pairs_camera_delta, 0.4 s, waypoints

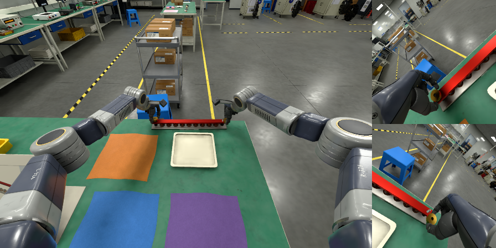R 204 -22 809, 0 73 68, 2 -68 73, 13, tips 16 28 125, 15 67 126, 7 45 62, -10 43 56, -22 42 51. L -161 -28 840, 0 73 68, -17 67 -72, 14, tips 5 -26 125, 26 -67 125, 7 -45 69, -10 -42 62, -22 -41 56. Base. Head 0 43. Camera 610, 0 -73 -68

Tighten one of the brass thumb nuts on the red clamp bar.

R: position x=+0 y=+0 z=+0 grip=-13 thumb thumb_x=+0 thumb_y=+9 thumb_z=-2 index index_x=+1 index_y=-10 index_z=-2 middle middle_x=+0 middle_y=-1 middle_z=+1 ring ring_x=+0 ring_y=+0 ring_z=+0 little little_x=+0 little_y=+0 little_z=+0 | L: position x=+0 y=+0 z=+0 grip=-7 thumb thumb_x=+12 thumb_y=-7 thumb_z=-2 index index_x=-10 index_y=+7 index_z=-2 middle middle_x=+0 middle_y=+0 middle_z=-1 ring ring_x=+0 ring_y=+0 ring_z=+0 little little_x=+0 little_y=+0 little_z=+0 | base forward=+0 left=+0 turn_left=+0.0 | head pan=+0.1 tilt=+0.0
